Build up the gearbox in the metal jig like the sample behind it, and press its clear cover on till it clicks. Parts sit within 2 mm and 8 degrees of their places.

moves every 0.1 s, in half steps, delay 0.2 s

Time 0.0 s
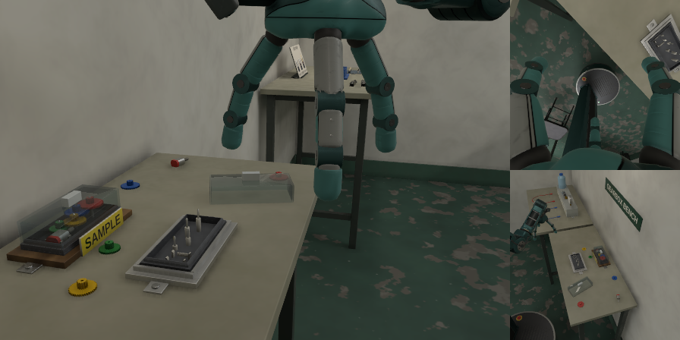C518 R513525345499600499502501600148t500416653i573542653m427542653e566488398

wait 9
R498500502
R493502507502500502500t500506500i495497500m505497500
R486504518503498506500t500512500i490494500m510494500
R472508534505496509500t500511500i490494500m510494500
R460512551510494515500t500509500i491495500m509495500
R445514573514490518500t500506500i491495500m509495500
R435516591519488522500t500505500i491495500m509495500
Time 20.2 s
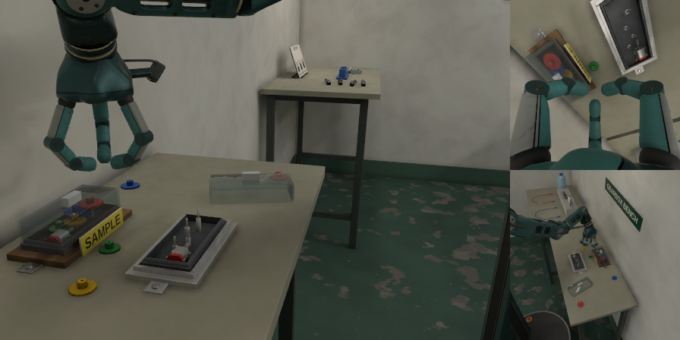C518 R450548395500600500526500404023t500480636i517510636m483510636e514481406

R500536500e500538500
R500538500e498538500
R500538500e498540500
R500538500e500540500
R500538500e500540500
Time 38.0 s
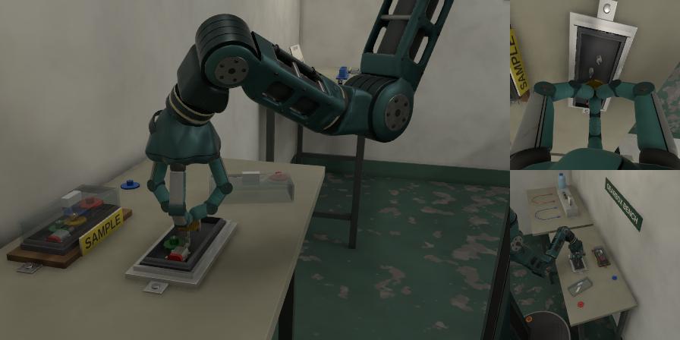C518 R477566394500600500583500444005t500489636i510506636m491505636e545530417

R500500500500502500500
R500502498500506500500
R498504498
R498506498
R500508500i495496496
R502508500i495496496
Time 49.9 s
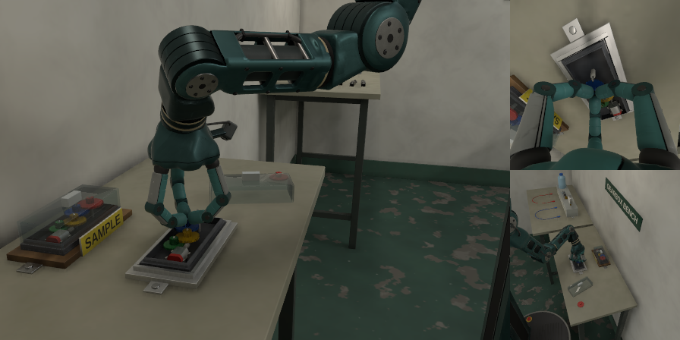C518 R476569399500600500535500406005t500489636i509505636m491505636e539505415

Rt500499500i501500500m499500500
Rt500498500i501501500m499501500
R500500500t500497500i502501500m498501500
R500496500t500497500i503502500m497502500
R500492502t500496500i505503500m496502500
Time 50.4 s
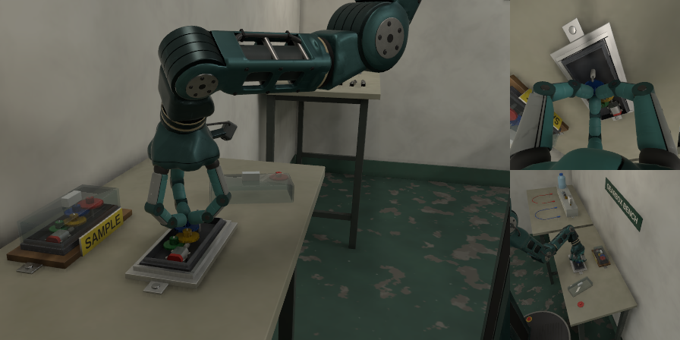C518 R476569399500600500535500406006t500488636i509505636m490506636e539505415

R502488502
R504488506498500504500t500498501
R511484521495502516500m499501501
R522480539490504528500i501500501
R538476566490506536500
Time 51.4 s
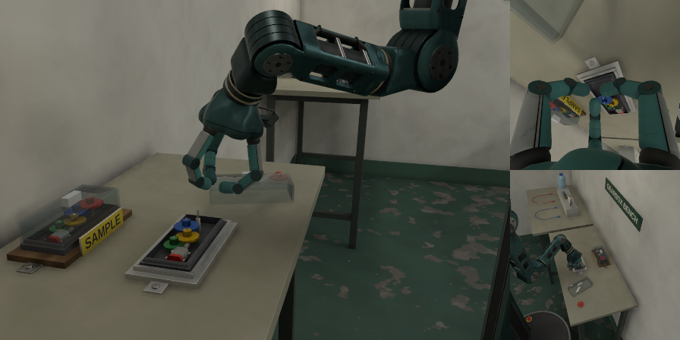C518 R486561417468595494530504405018t500483637i515509637m486508637e569514433

R560518619515512491500
R558522617513512477500
R556524615508512466500
R552526609500510460500
R543524592492508460500
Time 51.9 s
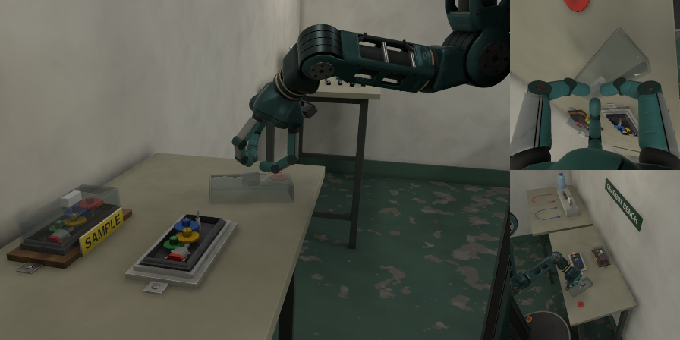C518 R502563449466594505520513403018t500483637i515509637m486508637e591513437

R532522572490506461500
R517516547492502471500
R509510525495502484500
R504504508496502494500
R502500502
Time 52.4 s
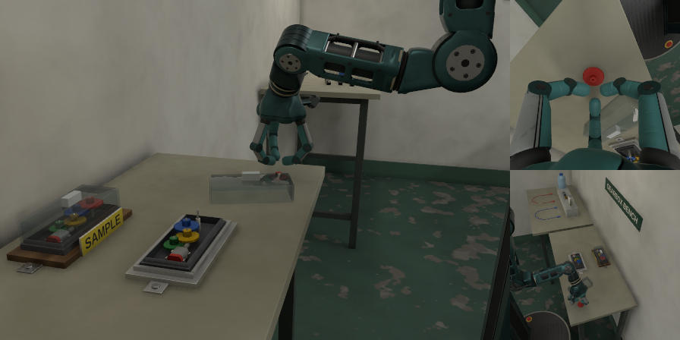C518 R513569470497600501517502401018t500483637i515509637m486508637e581514433

hold
hold
R500508500
R500514500502500500500
R500520500
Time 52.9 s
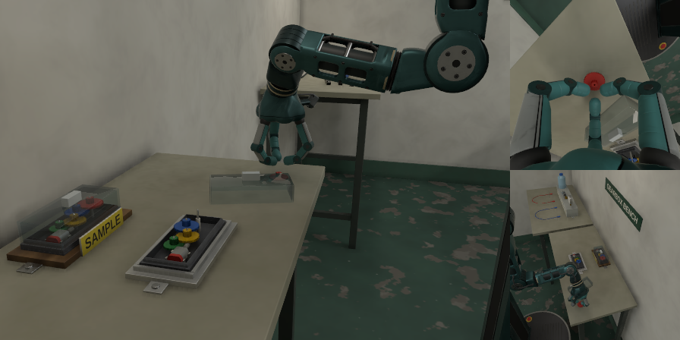C518 R514569472500600499516499401018t500483637i515509637m486508637e579514433

R500524502
R500522500
R498516500
R500508500
hold
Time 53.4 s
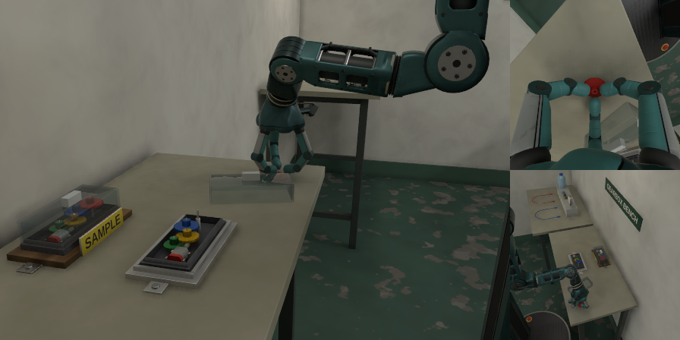C518 R514574472500600500516500401018t500483637i515509637m486508637e579514433

R500500500
hold
Rt500503500i497498500m503499500
Rt500505500i495497500m504497500
Rt500505500
Rt500505500i495497500m505497500
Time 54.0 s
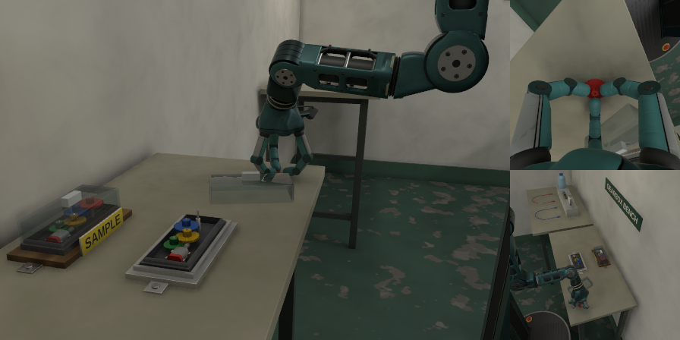C518 R514576472500600500516500401017t500483637i515508637m486508637e579514433

Rt500505500i495497500m505497500
Rt500502500i498499500m502499500
Rt500501498i497498497m503498497
Rt500502497i495497495m505497495
hold
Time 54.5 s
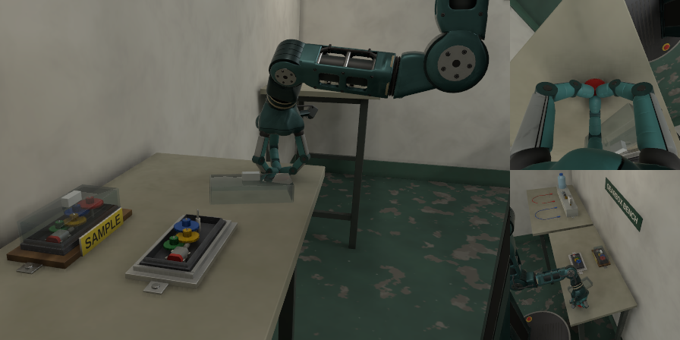C518 R514575472500600500516500401005t500489638i510506638m490506638e579514433

Rt500503498
Ri495497496
Rt500504497i494497495m506497495
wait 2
R500496500
R500490500
R494478496
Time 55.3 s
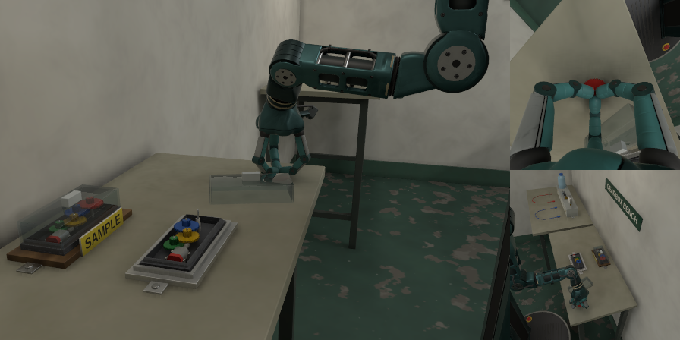C518 R514575472500600500516500401005t500489636i509505636m491505636e579514433

R487470489
R468464470
R449460451500500498500
R430460426
R421462406
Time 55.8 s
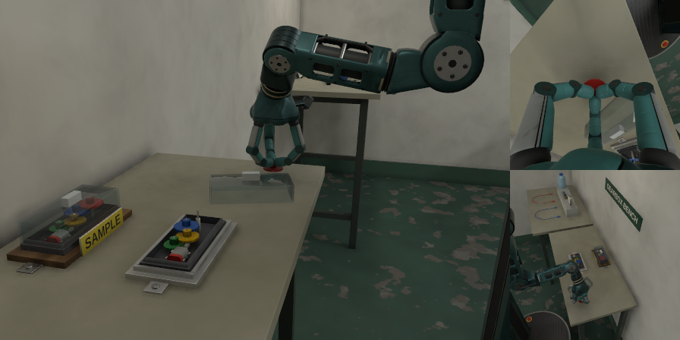C518 R508567466500600501516501401005t500489636i509505636m491505636e575514435

R424466390
R430470382
R441476377
R449482373
R459494374
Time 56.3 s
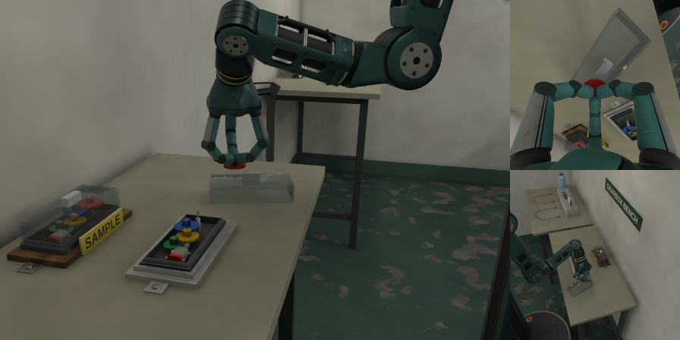C518 R491560441501600501516501401005t500489636i509505636m491505636e560513434

R465504378
R474512394
R480514417
R489516445
R494514468
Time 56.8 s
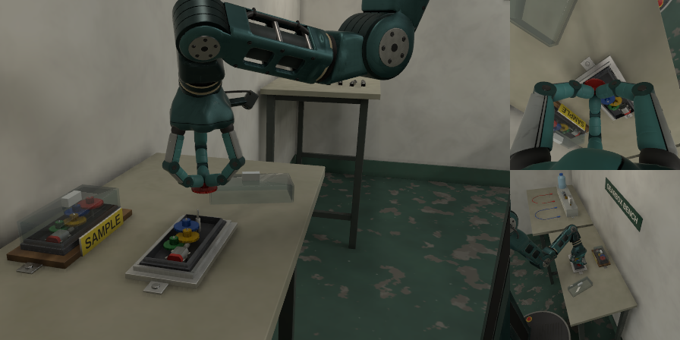C518 R481560411501600501516501401005t500489636i509505636m491505636e544508422

R499512486
R500508498
R500504502
hold
R500500500
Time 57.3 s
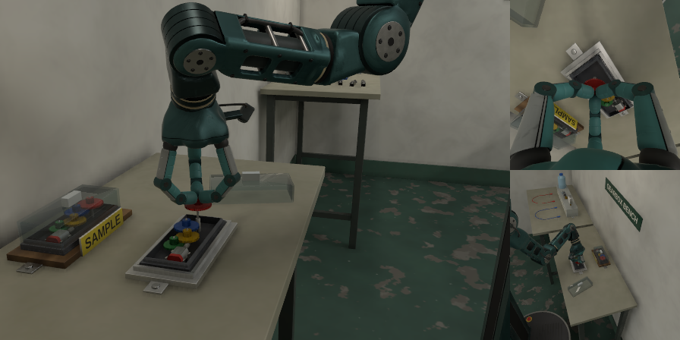C518 R480563404501600501516500401005t500489636i509505636m491505636e541506418

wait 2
R500502500500502500500
R500504502500504500500
R500506502500504500500
R500506500
R498508500
R500510500
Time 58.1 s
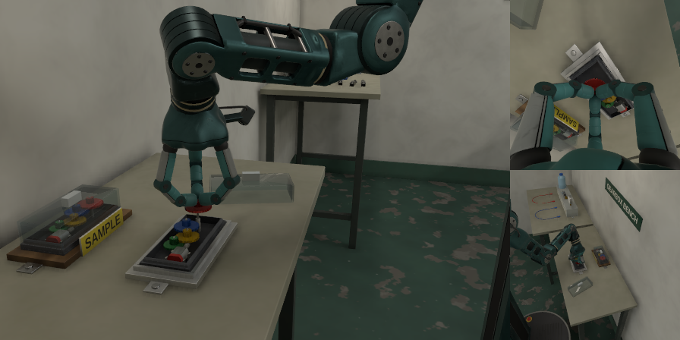C518 R480564405501600500514500401005t500489636i509505636m491505636e540506418

R500512500
R500512500
R500510500
R500510500
Rt500503498
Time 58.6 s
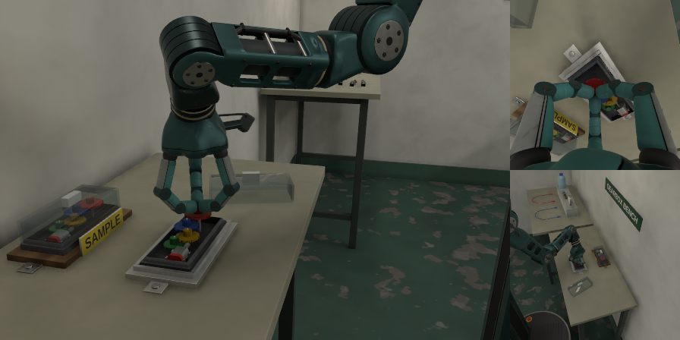C518 R480566405501600500514500401005t500489636i509505636m491505636e540506418

hold
hold
R500502500t500502499i497498498m503498498
Rt500501500i499500500m501500500
Rt500499500i501500500m499501500
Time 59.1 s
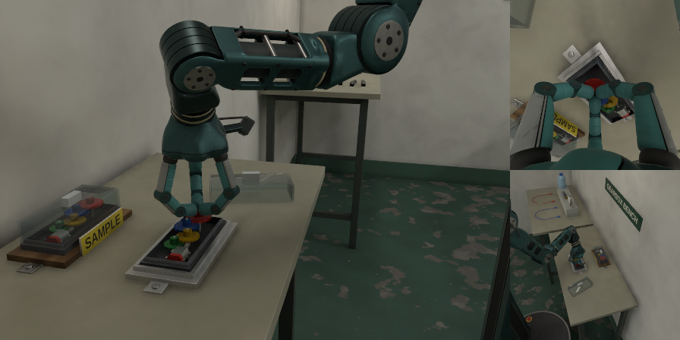C518 R480567404501600500514500401005t500489636i509505636m491505636e540506417

R500500500t500498500i502501500m498501500
R500498500t500497500i503502500m497502500
R500492502t500496500i504502500m496502500
R502488504498500504500t500491500i508505500m492505500
R507486512497500510500t500491500i508505500m492504500
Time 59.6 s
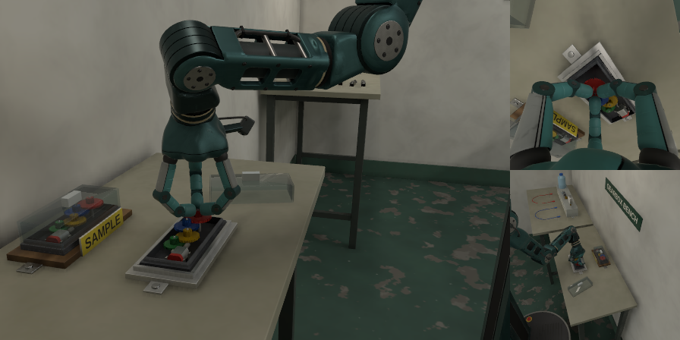C518 R480567404501600500514500401010t500487636i511507636m489507636e540506417

R524486539495502526500
R538484568490504540500
R553482597494504538500
R562480618501506526500
R563488624506506498500
